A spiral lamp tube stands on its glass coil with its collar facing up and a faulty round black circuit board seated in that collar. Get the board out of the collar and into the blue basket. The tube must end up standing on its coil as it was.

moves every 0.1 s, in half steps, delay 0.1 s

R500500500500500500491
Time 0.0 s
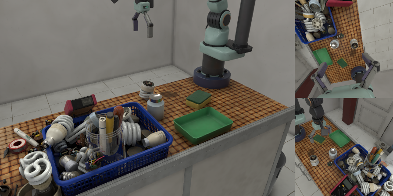C530 R497553448500600500452500588092e550489488

R505508506501500502500
R515522518502502504471
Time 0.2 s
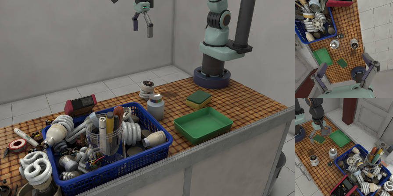C530 R497553448500600500452500588092e550489488

R526544534503506507500
R537564547505508511465
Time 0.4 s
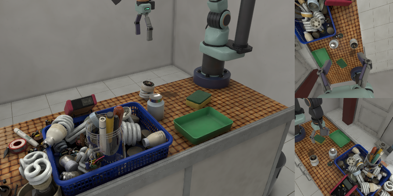C530 R498555450499600501453499588066e551488488

R543580555505510515500
R543590557506510517460
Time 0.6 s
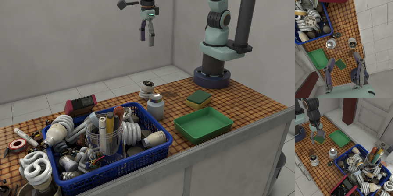C530 R501561454495600502455496589047e554487490

R538596555506512517471
R533600549506512519500
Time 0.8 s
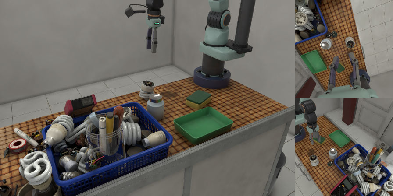C530 R505569459490599504459493591021e557486492

R524600539505514520500
R518596529505512520500
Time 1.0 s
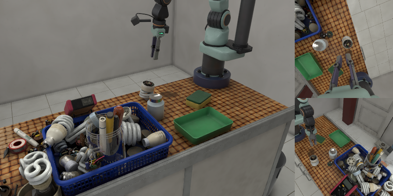C530 R507578463485599506463489592012e557485492

R508584518504510518500
R502568510505508515500
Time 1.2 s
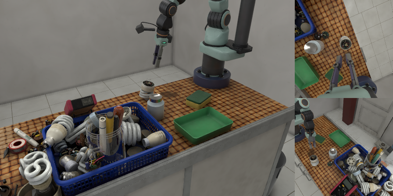C530 R509586465479597508467485593012e556486489

R500544504502506510500
hold
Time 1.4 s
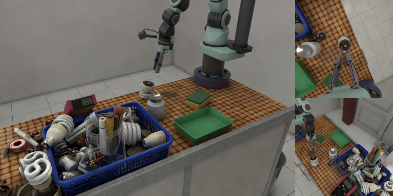C530 R509592466475596510470483594012e553488486

R498508501
hold
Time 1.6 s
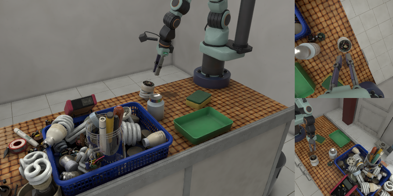C530 R509594466474596510471482594012e552489484

hold
hold
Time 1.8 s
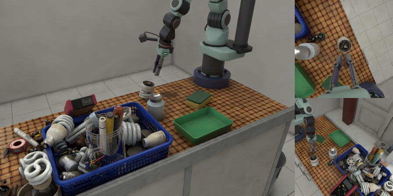C530 R509594466474596510471482594012e552489484

R498512501
R494528501
R491540500
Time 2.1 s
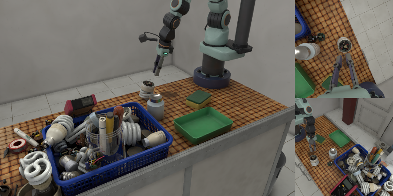C530 R509594466474596510471482594012e551490484

R489546500
R491542500
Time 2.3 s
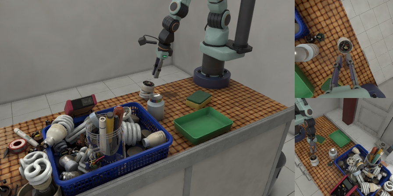C530 R508598466474596510471482594012e549491482

R493536499
R495526498
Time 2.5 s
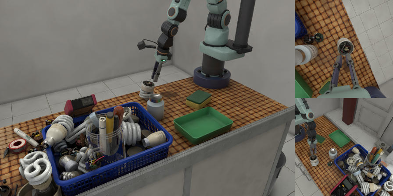C530 R507602466474596510471482594012e546494479

R495520498
R496512500
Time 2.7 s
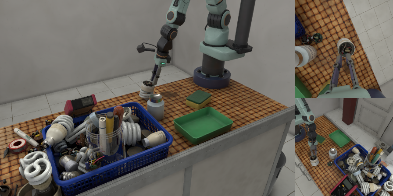C530 R507604466474596510471482594012e544495478

R497508499
hold
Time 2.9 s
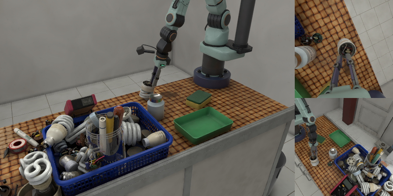C530 R506606466474596510471482594012e543496477

hold
hold
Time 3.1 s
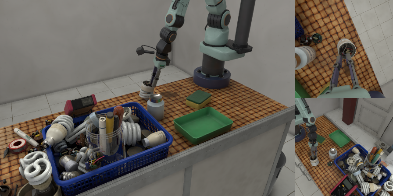C530 R506606466474596510471482594012e543496477

R501500502500502500488
hold
hold
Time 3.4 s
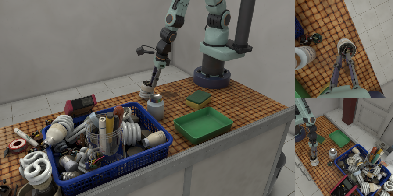C530 R506606466474596510471482594012e543496477

R500500500
hold
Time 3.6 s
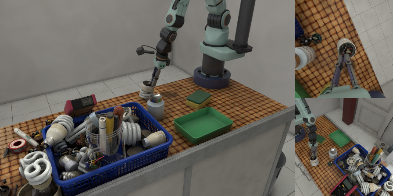C530 R506606466474596510472482594003e543496477

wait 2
R500496500
R502490499
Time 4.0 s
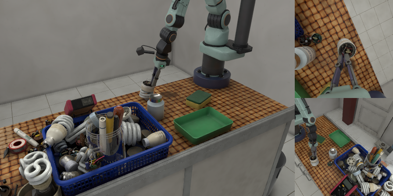C530 R506606466474596510472482594003e543497477

R504480500
R507472501
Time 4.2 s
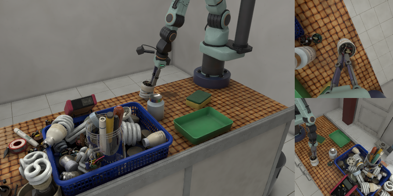C530 R506605466474596510472482594003e543496477

R509462500
R509456500
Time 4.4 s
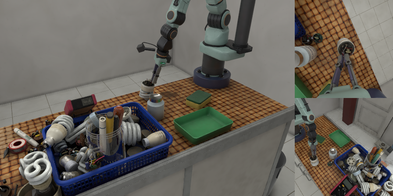C530 R507603466474596510472483594003e545495478

R509452500
R510454502
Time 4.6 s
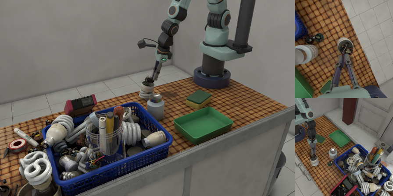C530 R508599466474596510472483594003e548492480

R507468501
hold
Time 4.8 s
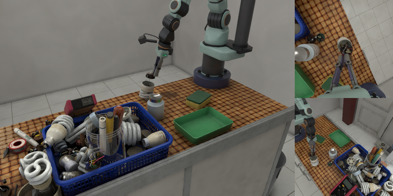C530 R509595466474596510472483594003e550490483

hold
hold
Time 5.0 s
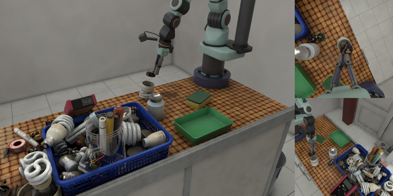C530 R509594466474596510472483594003e552489484

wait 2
R499494478497494499500
R496488453495490498500
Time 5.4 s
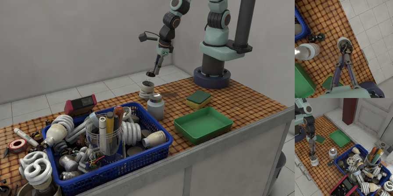C530 R509594466474596510472483594003e552489484

R493484417493486499500
R490484390491484500500
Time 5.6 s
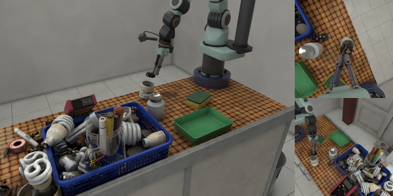C530 R508592462474596507468484594003e552489484

R489486373491482500500
R488492367491484500500
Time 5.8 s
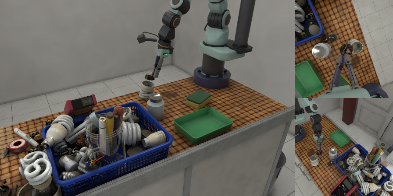C530 R507591452474597504464487592003e552490481

R487496365491486500500
R487500365491486500500
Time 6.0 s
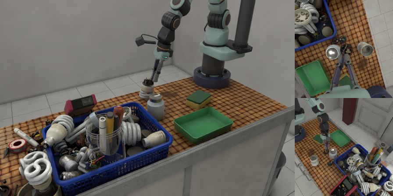C530 R506590441474597501459489591003e550493477

R486502366494486501500
R484506367494486501500
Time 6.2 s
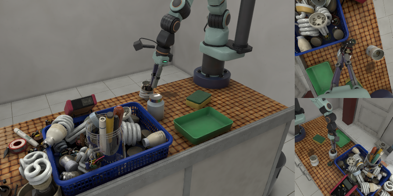C530 R505590429475597497456491589003e549496472

R484510367492488501500
R482514368492488501500
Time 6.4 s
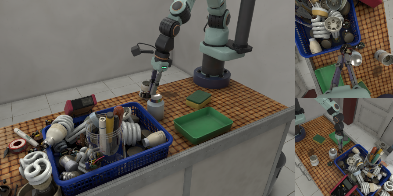C530 R504591417475597495452492588003e547501467

R482518368492486501500
R479524371492484501500
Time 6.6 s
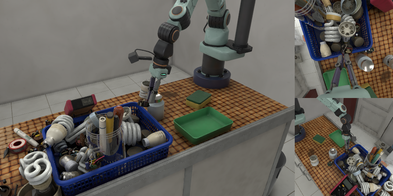C530 R502592406475596492449494586003e546507461

R479530380492486501500
R478536394492490501500
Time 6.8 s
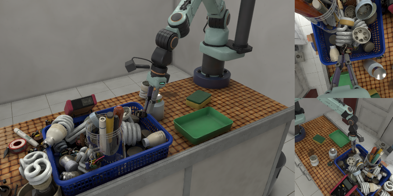C530 R501594395475596489445496584003e545515454

R479538419
R483538444
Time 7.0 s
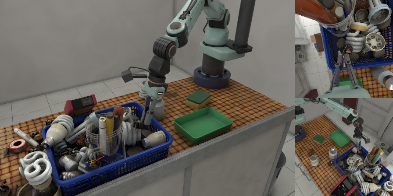C530 R499597386475596486443497582003e544524449

R489526470498498501500
hold
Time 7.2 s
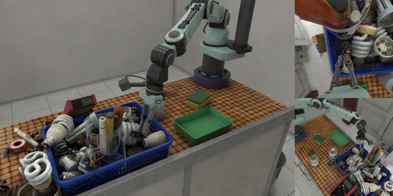C530 R498601381475596485443498582003e543533445

hold
hold
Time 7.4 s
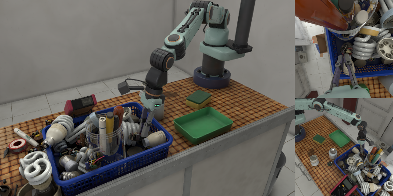C530 R497601380475596485442498582003e543536445

hold
R498514496
R496530491
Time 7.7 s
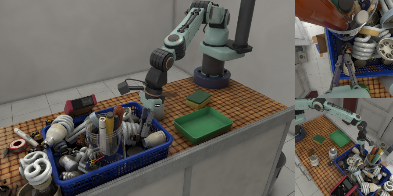C530 R497601380475596485442498582003e543536445

R496544491
R496548491
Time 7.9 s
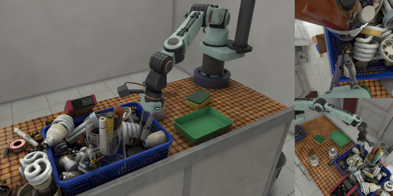C530 R497604380475596485442498582003e543538444

R498542495
R499534498
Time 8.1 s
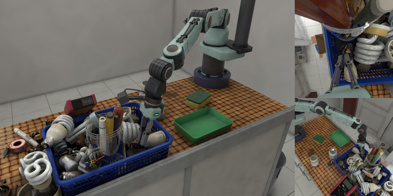C530 R497609379475596485442498582003e542543443

R500522500
R498514501
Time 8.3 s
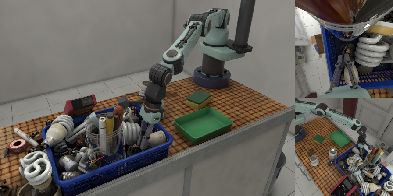C530 R497611379475596485442498582003e542546443

hold
hold
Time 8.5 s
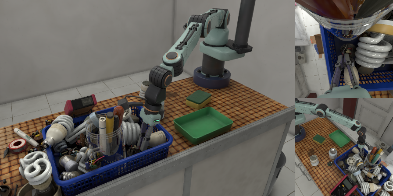C530 R496612379475596485442498582003e542547443

hold
R500500500500500500510
R500500500500500500507
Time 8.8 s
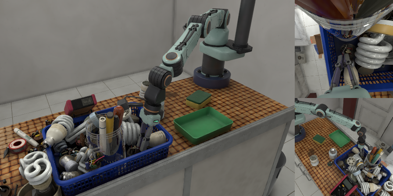C530 R496613379475596485442498582003e542547443

hold
hold
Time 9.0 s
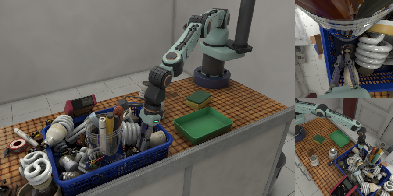C530 R496613379475596485442498582014e542547443

R502498499
R503486501
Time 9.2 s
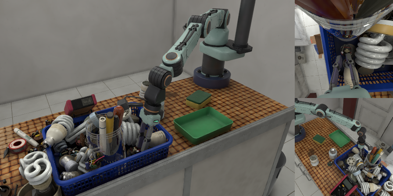C530 R496613379475596485442498582013e542547443

R506466504
R512432512
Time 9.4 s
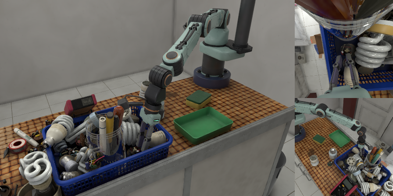C530 R497611379475596485442498582013e542546443

R519404522
R525386535
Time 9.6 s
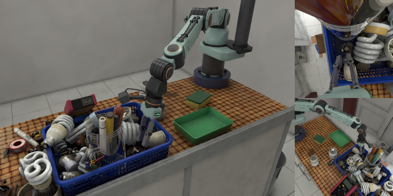C530 R498605380475596485442498582013e542541443

R529384544
R530394552
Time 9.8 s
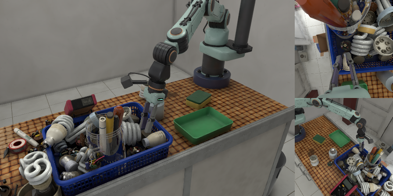C530 R500595383475595484442498582013e544530446

R530408552502500499537
R526430548
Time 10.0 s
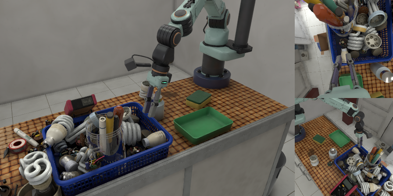C530 R502586388475595484442498582013e546520450

R519448537
R511470524
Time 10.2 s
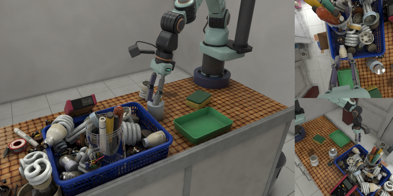C530 R505580392475596485442498581029e548512454

hold
R502498504
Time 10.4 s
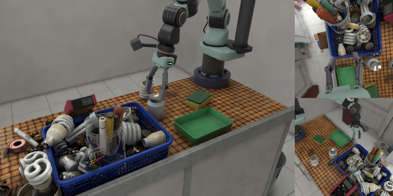C530 R506578393475596485442498582050e549509457

hold
hold
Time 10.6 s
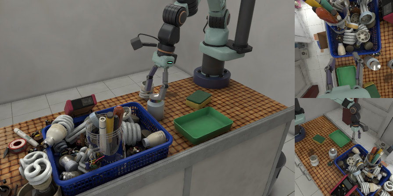C530 R506578394475596485442498582050e549508457

hold
hold
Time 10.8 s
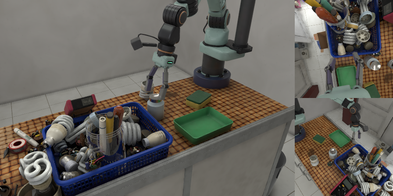C530 R506578394475596485442498582050e549508457

hold
hold
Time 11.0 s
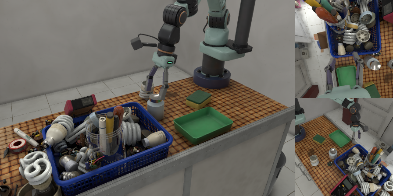C530 R506578394475596485442498582050e549508457

hold
hold
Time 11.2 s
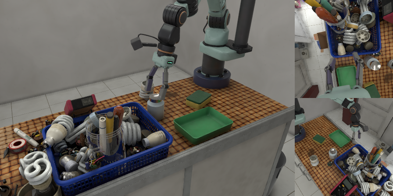C530 R506578394475596485442498582050e549508457

done
